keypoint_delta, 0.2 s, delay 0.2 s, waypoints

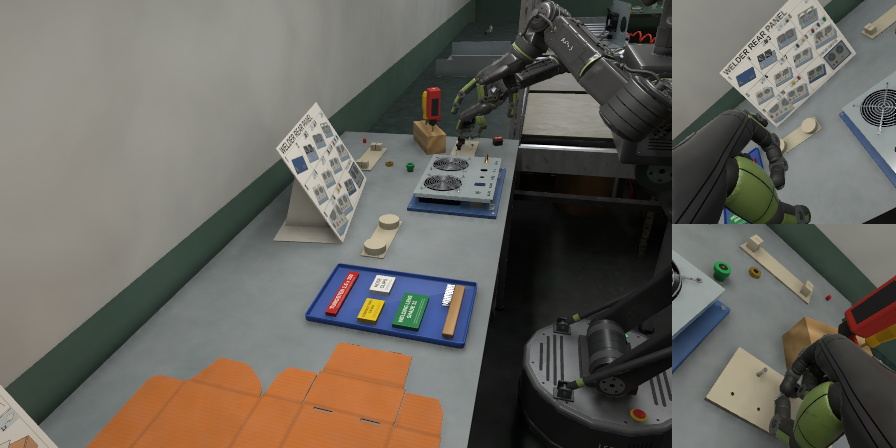R 423 625 1743, -4 100 1, -94 -4 35, 0, tips 17 35 106, 19 54 108, 7 44 70, -10 40 62, -21 40 56. L 338 361 1188, 1 100 0, 94 -1 -35, 61, tips 14 -6 125, 19 -31 88, 4 -132 119, -9 -33 68, -19 -34 62. Base. Camera 690, -3 47 88, 100 7 0

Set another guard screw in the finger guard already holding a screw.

R460450450500500500500500500t500502500i500499499m500500500r500500500l500500500 L500500499504500498495500502t500499500i500500501r500500499l501500501 B500500500
